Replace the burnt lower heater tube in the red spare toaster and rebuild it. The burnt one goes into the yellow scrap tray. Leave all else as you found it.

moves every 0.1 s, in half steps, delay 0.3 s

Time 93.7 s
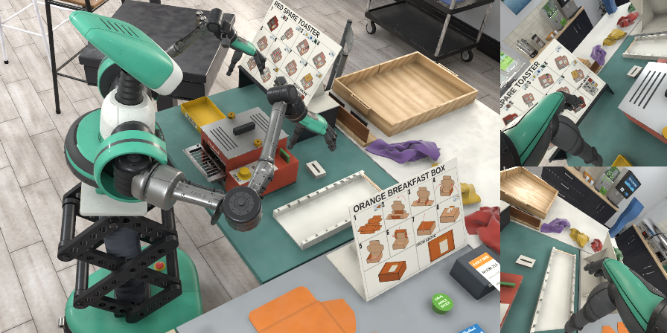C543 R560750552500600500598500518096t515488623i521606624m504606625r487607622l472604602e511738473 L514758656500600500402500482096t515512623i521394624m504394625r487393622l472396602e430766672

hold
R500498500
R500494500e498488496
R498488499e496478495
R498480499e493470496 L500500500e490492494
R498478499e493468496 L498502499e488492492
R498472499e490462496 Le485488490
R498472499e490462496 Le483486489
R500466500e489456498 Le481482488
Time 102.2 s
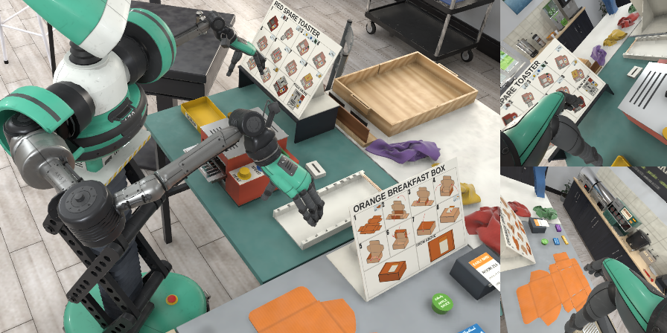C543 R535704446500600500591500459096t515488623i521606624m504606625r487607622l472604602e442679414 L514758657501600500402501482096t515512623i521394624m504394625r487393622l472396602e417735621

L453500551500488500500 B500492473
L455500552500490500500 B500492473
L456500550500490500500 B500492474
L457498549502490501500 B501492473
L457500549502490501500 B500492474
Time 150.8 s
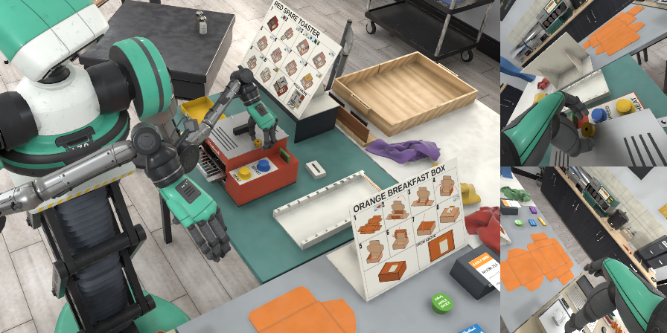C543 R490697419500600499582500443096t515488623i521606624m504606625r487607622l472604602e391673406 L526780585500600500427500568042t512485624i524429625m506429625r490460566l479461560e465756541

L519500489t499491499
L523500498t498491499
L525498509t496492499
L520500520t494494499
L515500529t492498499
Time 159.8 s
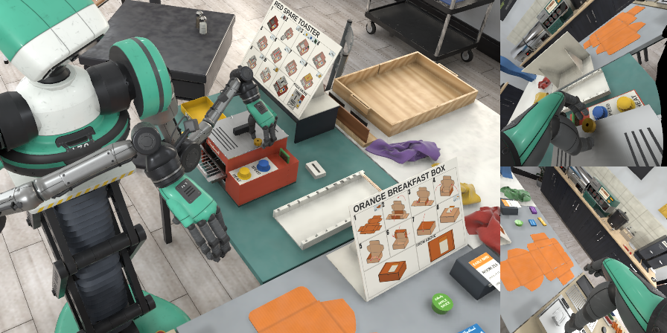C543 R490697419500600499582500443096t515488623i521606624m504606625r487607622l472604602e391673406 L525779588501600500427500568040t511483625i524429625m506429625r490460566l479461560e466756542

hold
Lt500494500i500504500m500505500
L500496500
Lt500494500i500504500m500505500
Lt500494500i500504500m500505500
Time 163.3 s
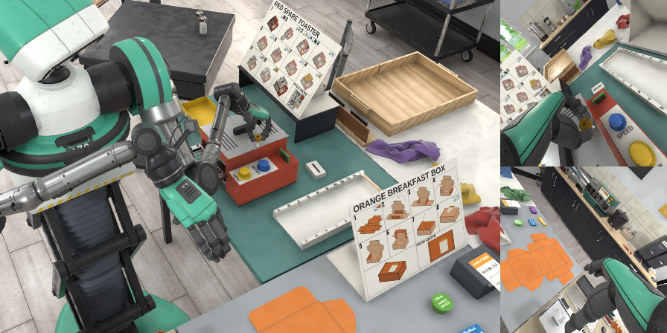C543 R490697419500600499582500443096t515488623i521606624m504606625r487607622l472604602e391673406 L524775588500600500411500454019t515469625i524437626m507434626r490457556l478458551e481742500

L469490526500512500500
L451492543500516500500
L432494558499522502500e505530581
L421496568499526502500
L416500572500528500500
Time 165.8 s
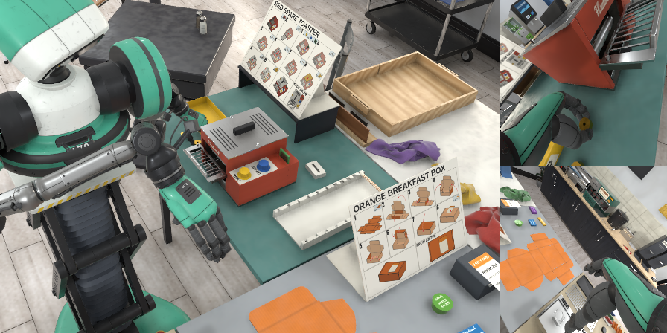C543 R490697419500600499582500443096t515488623i521606624m504606625r487607622l472604602e391673406 L472822633499600500401500513019t516469625i524437626m506435626r490457556l478458551e442753560

L500502500
Lt501487496i499506498m500507498
Lt501494499i499503499m500503499
Lt500501500i500499500m500499500
Lt500501500i500499500m500499500
Lt500502500i500498500m500498500
L500502500t500502500i500498500m500498500
Lt500505500i500495500m500496500
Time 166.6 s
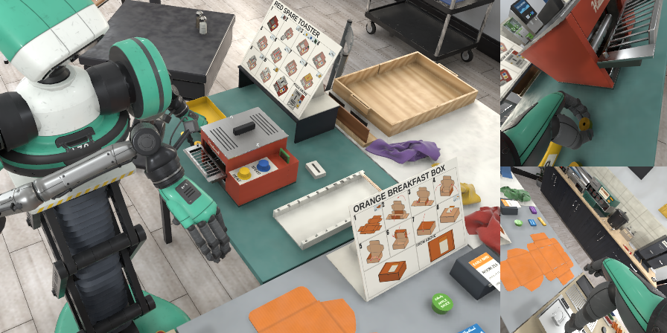C543 R490697419500600499582500443096t515488623i521606624m504606625r487607622l472604602e391673406 L472822633500600500401500513021t516471625i524436626m506433626r490457556l478458551e441753560

Li500495500m500496500r500500503l500501501
Li500497500m500499500r500502506l500502505
Lr500504505l500502504
Lr500502505l501501506
Lr500501504
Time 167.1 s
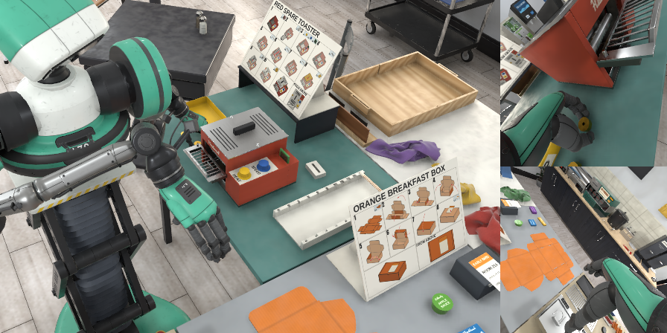C543 R490697419500600499582500443096t515488623i521606624m504606625r487607622l472604602e391673406 L471823633499600500401499513031t515476625i524430626m506429626r490457558l478459551e441753560

Lr500499503l501500504
Lr500500502
hold
hold
L500478500
L501454498500502500500t500499500m500501500
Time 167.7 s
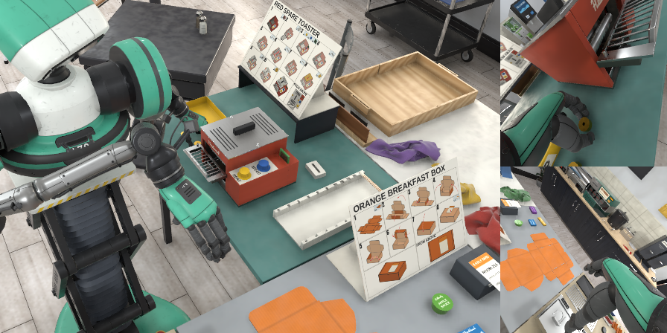C543 R490697419500600499582500443096t515488623i521606624m504606625r487607622l472604602e391673406 L472823633499600500401499513031t515476625i524430626m506430626r490460566l479461559e441753560

L508430495500506500500
L515416491498510499500
L523404486498514499500e502502494
L525398483500516500500e501500498
L528394482500518500500e485494509
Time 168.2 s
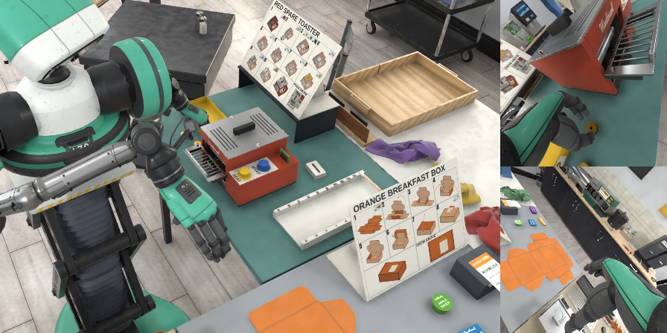C543 R490697419500600499582500443096t515488623i521606624m504606625r487607622l472604602e391673406 L473813632500600501401500516030t516476625i524430626m506431626r490460566l479461559e440753558

L529394481498518499500e476490518
L532402480498518499500e482488524
L536414478497520501500e484486528
L544436471497528501500e485484531
L553454465498534499500e488482533
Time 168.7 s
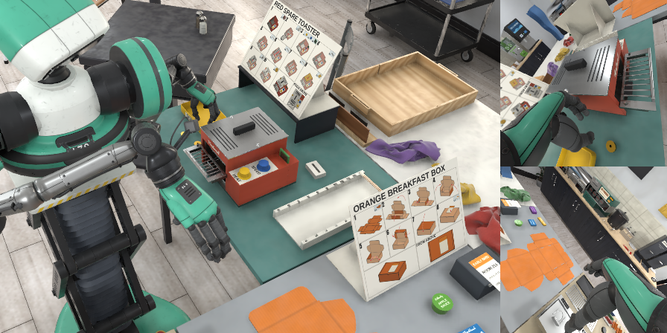C543 R490697419500600499582500443096t515488623i521606624m504606625r487607622l472604602e391673406 L479787627500600501404500529030t516475625i524430626m506431626r490460566l479461559e437753558

L560470462498538499500e487480535
L563478462498538499500e486476541
L561482461498538499500e495476542
L561482461498538499500e504476543
L564486460498540499500e507472545
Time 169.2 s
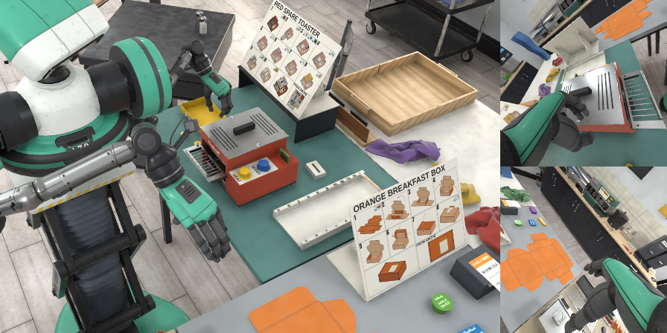C543 R490697419500600499582500443096t515488623i521606624m504606625r487607622l472604602e391673406 L492774619500600500416499554030t516475625i524430626m506431626r490460566l479461559e434749566

L565494458498538499500e510470547
L560502462499534497500e512470544
L549506467499530497500e515474536
L529506481e512484522
L512502493500506500500
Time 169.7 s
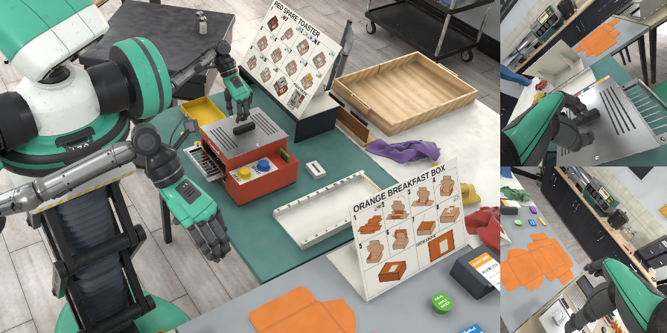C543 R490697419500600499582500443096t515488623i521606624m504606625r487607622l472604602e391673406 L508771609499600500438500579030t516475625i524430626m506431626r490460566l479461559e434742577

hold
hold
hold
L501514498
L503528499
L503536499
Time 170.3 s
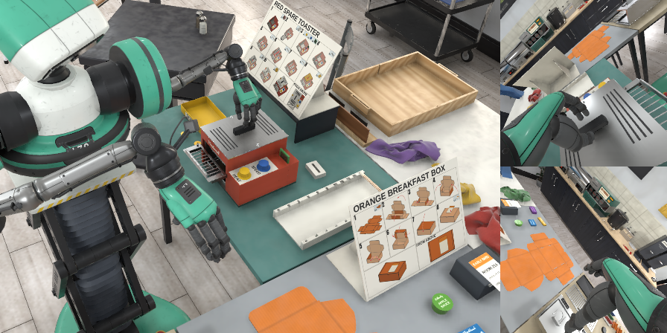C543 R490697419500600499582500443096t515488623i521606624m504606625r487607622l472604602e391673406 L513772605500600500447500585030t516475625i524430626m506431626r490460566l479461559e436738582

L500530500t500498500i500501500m500501500
L498522499i500503500m500502500
L500512500
hold
hold
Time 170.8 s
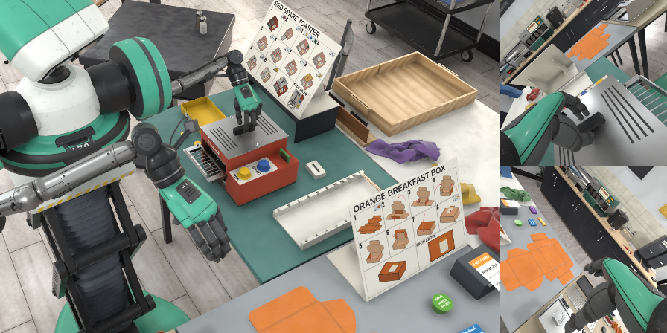C543 R490697419500600499582500443096t515488623i521606624m504606625r487607622l472604602e391673406 L513778605500600500447500585029t516475625i524430626m506431626r490460566l479461559e437739581

L500500500
Lt499494500i500506500m500506500
hold
Lt500494500i500506500m500506500
Lt500494499i499501499m500501499
Lt500494498i499504499m500504498
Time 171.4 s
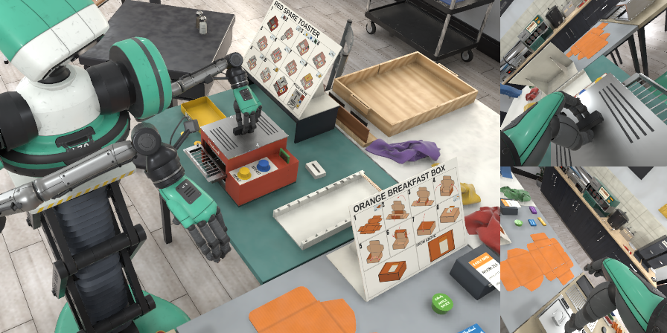C543 R490697419500600499582500443096t515488623i521606624m504606625r487607622l472604602e391673406 L513780605500600500447500585020t515471625i524436626m506436626r490460566l479461559e437740580

Lt501483494i498509497m500508496r500500498l500500498
Lt503475490i498515495m500514494r500500497
Lt503472488i498516494m499515493l501500497
Lr500500497
Lm499514494r500500497l501499498
Ll500500498
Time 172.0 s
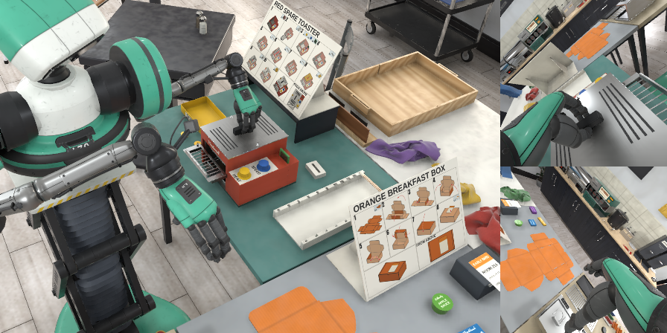C543 R490697419500600499582500443096t515488623i521606624m504606625r487607622l472604602e391673406 L513780605500600500447500585012t515466624i524439625m507439625r490460563l479461557e437740580

Lr500500497l500500498
hold
Lr500499497l500499498
hold
hold
L498496499r500499498l500499498
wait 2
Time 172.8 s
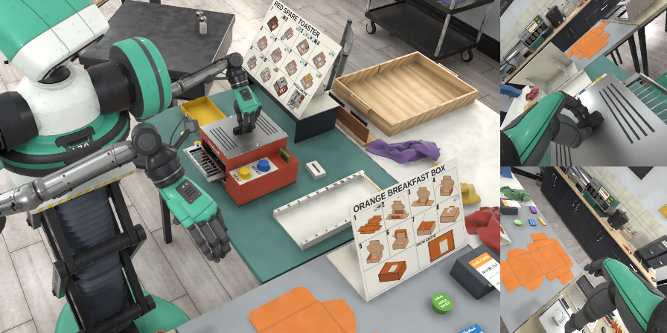C543 R490697419500600499582500443096t515488623i521606624m504606625r487607622l472604602e391673406 L513780605500600500446500584012t515466624i525439625m507439625r490459558l479459552e437740580

Lt503473488r499498499
hold
L500494500
L500482500
L500468500
L499462497
L499464497
L502474497
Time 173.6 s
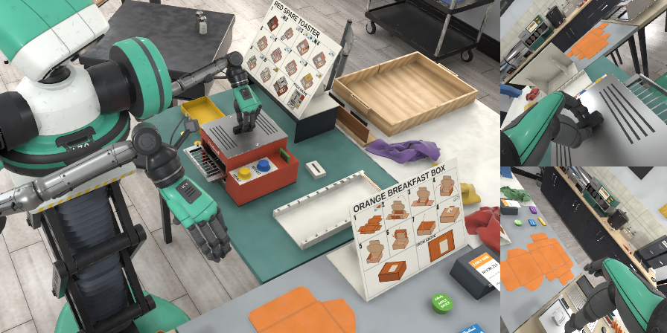C543 R490697419500600499582500443096t515488623i521606624m504606625r487607622l472604602e391673406 L513778605500600500446500584012t515466624i525439625m507438626r490457556l478458551e436740581

L505482496
L511490490498496499500
L518492483498490499500
L539496465500478500500
L558496447502468501500
